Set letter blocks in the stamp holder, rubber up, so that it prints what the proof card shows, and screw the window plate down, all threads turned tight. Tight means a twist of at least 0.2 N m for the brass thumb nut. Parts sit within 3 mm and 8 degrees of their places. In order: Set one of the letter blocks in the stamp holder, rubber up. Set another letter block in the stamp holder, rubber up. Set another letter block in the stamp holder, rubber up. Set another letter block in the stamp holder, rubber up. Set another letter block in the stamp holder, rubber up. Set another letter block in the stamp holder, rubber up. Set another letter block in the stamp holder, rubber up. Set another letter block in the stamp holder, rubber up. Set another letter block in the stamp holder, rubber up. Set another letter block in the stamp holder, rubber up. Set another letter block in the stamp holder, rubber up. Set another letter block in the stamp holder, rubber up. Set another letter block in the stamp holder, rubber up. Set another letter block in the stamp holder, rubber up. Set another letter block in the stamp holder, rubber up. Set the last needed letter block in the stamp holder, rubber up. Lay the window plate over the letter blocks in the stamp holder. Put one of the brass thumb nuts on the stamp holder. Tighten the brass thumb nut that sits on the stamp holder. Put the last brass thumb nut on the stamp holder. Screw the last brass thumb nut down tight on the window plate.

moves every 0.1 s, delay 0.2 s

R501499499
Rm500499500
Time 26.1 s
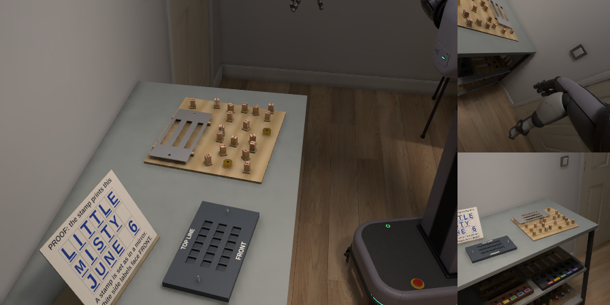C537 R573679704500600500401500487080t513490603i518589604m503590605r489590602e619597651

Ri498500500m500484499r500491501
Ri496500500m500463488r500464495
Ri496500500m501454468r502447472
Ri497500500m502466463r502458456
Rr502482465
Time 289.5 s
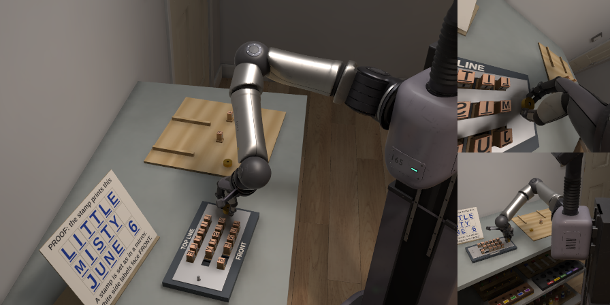C537 R503722493500600500451500587020t513522604i520555605m505555605r492536547e519645539

R503499498500453500500t500497500i500503500m500504500
R503499499500440500500e520511548
R503499500500436500500t500498500i500502500r500499502
R503499501500435501500i500502500m500501500r500499504
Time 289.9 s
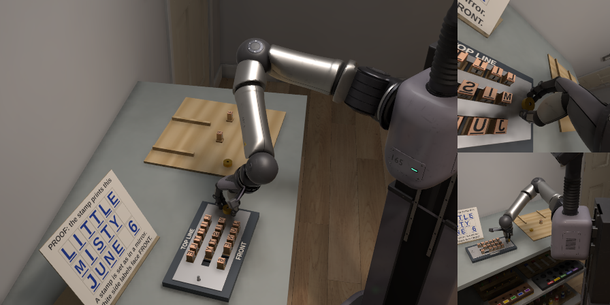C537 R503722493501600500426500568026t513519604i520558605m505558605r492536547e521645544

R503499500500435501500i500502500m500501500r500500505
R503499500500435501500t500499500r500499505e560551557
R502500500500436501500r500499504
R500500502500439501500m501501500r500499503
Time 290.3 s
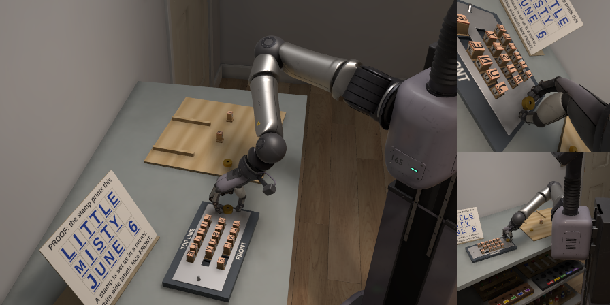C537 R504722493501600500400501494030t513518604i520560605m505560605r492535550e534656567

R499499502499443501500
R499499501499445501500m501499500
R498499500499445501500m500499501
R498499499499444501500
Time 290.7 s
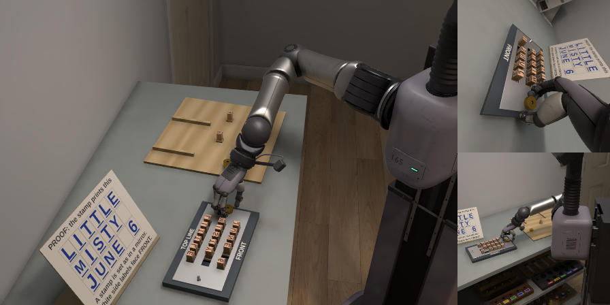C537 R505722494501600501438501422032t513517604i520561605m506563605r492534555e550666579

R499498499499442500500
R499498499499439500500
R499498499499437500500m500499499
R499498498499435500500
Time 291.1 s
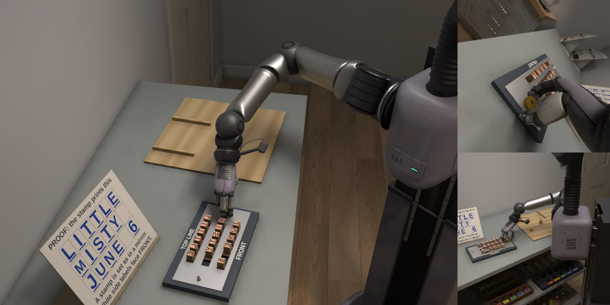C537 R504722495500600501493501400032t513517604i520561605m506562606r492534555e545663576

R499498498499434500500
R500499498499434500500
R500499498499434500500
R500499498500435500500e474489448
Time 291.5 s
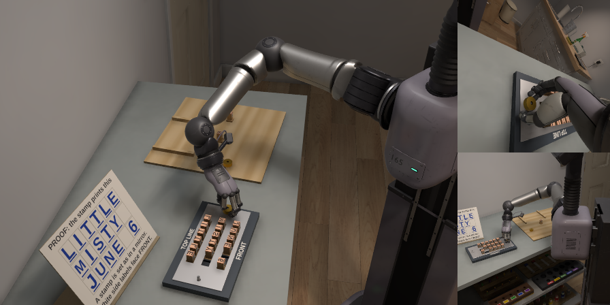C537 R503722495500600501566501425031t513517604i520561605m505561605r492534555e530653562

R500499497500435500500
R501499497500435500500
R501499498500435500500
R501499498500435500500r500500501
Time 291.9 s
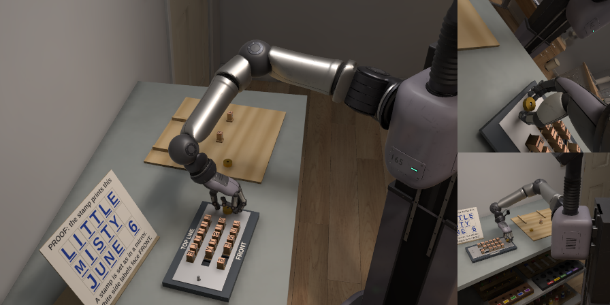C537 R503722494500600500600500497031t513517604i520561605m505561605r492534555e520647544

R502499499500435500500e497492480
R503499500500438500500
R503499501501457500500
hold
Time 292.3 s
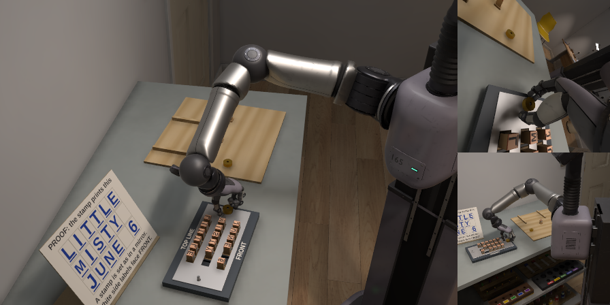C537 R503722493500600500563500577031t513517604i520561605m505561605r492534556e517643532

R501499500500494500500
hold
hold
R501499500500502500500t500504500i500496500m500496500
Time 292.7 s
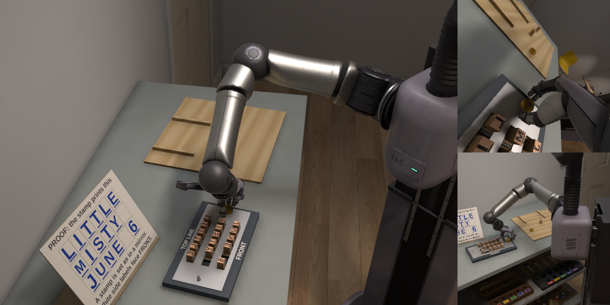C537 R503722494500600500539500592031t513517604i520561605m505561605r492534556e517642531

R502499500500503501500
R501499499500505501500t500504500i500496500m500496500
R501499499500508500500t500504500i500496500m500496500
R501500499500515500500t500499500i500496500m500496500
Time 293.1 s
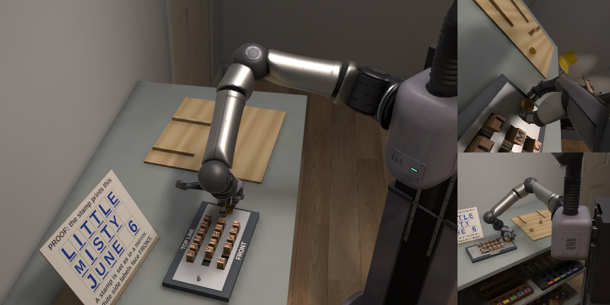C537 R503722494500600500541500591026t513520604i520558605m505558605r492534556e517642531

R501500499500524500500t500503500i499500500m500499500
R500500498500540500500t501509498i499498499m500498499r500500498e500509508
R499499498500554500500t501514496i499495498m499495497
R499499499500564500500r500500497
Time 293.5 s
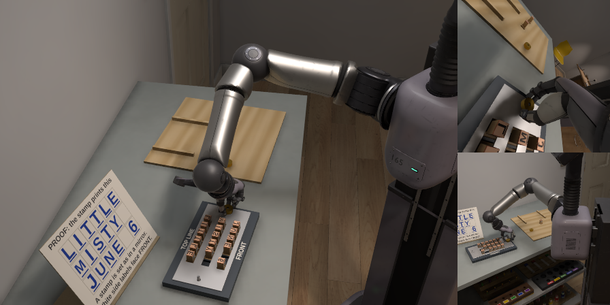C537 R503722493500600500560500580022t512521604i520555605m506556605r492534556e517644532

R499499500500568500500i499492498m500492498
R500499501500569500500m500492498r500500498
R500499501500569500500r500500498
R500499502500568500500r500500498
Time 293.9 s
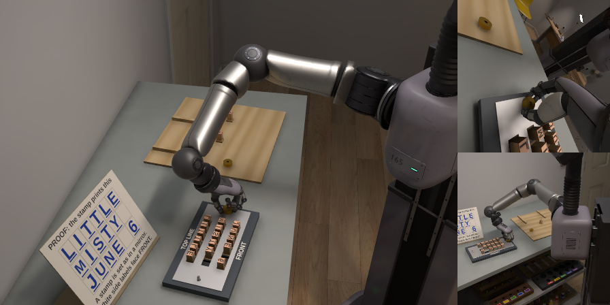C537 R503722493500600500597500525019t512524604i520556605m505556605r492534553e518646538

R501499502500568500500
R501499502500569500500t502510498r500500498
R501499501500569501500
R502500501500568501500
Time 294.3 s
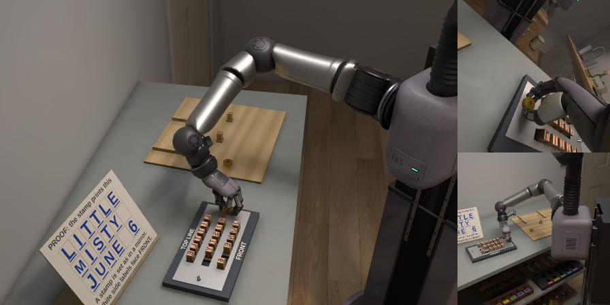C537 R503722494500600501576500435019t512525603i520556605m505556605r492534550e529651561

R502500501499566501500i498491498m500491497r500501498e546532540
R502499501499561501500
R502499501499557501500
R502499501500555501500e523513513
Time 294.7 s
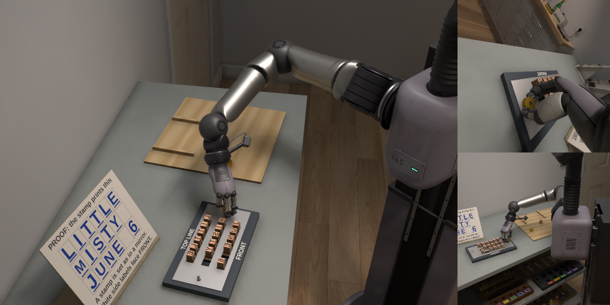C537 R503722494501600501512501401018t512525604i520556605m505556605r492534549e541661573

R503500501500555501500r500501499e518522507
R503500500500556501500e507523499
R503499499500558501500
R503499499501559501500
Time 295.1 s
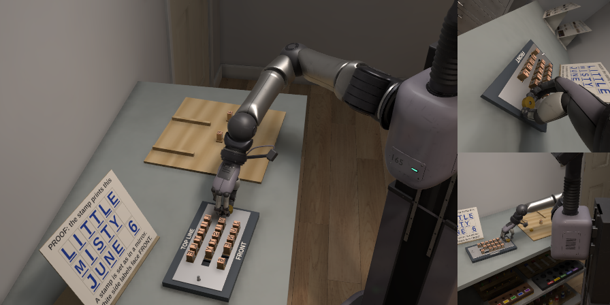C537 R504722494501600500445501416018t512525604i520557606m505556606r492535547e550666579

R503499498501557501500
R502499499501553501500e444435455
R502499500501549502500
R502499501502552501500
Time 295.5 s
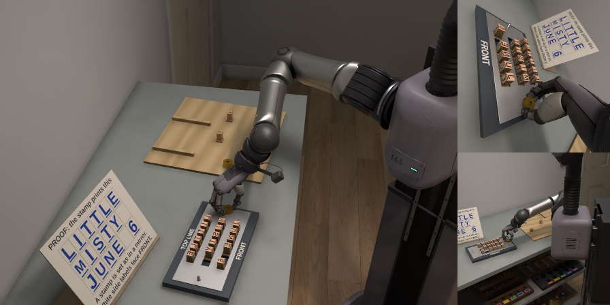C537 R504722493502600499402502481018t512525604i520556606m505556605r492536547e536658569

R502499499502558501500
R501499499501564501500
R500499500501567501500
R500499500501554500500
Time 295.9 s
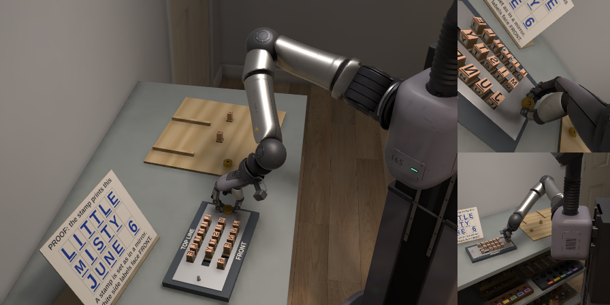C537 R504722493501600499407501537019t513524604i520556606m505555605r492536547e524642551

R501499500501531500500t502513497i499493498m500494498
hold
hold
hold
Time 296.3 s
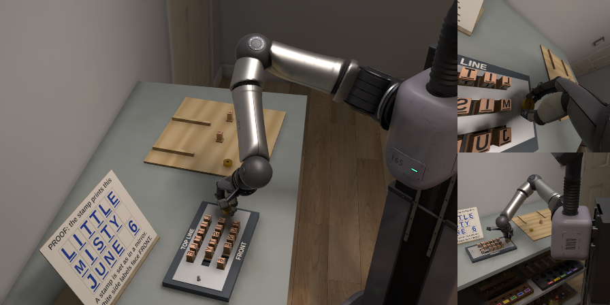C537 R503722493500600500450500587019t511522604i520554605m505554605r492536547e519639536

R502499500500499500500t503510498i499496499m500496498
R502499500500498500500t501503500i500499500m500499500
R502499499500495500500t500499500i500501500m500501500e500504505
R502499499500488500500t500498500i500502500m500502500e501504507
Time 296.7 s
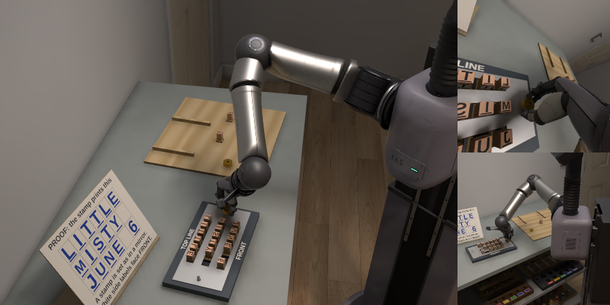C537 R503722493500600500451500587019t511522605i520554605m506555605r492536547e519639536

R502500499500470500500t500496500i500503500m500503500
R502500498500452500500t500495500i500504500m500504500
R503499499500439500500t501497500i500504500m500504500r500499504
R503499500500436500500r500499505e527521565
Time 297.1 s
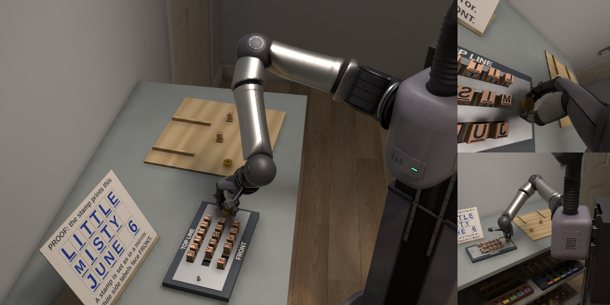C537 R503722493500600500432500573025t511519605i521557606m506558606r492536547e520640539

R503499501500441500500t502500500i499501500r500500505
R503499499499447500500t501501500r500499505
R503499497499451500500e554577558
R503500497500449500500r500499503
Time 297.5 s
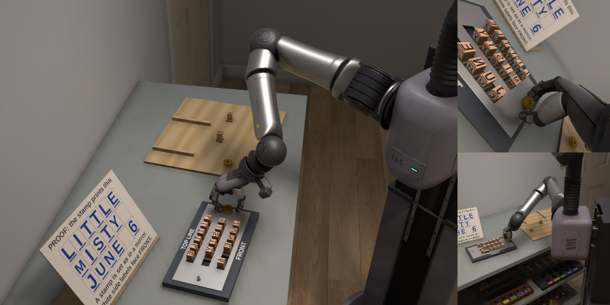C537 R504722494501600500400501508031t512517605i520560606m506561606r492535552e528646559

R501501502501446501500
R499500504500444502500
R499500503500442501500m500498500
R499499502499442501500m500498499
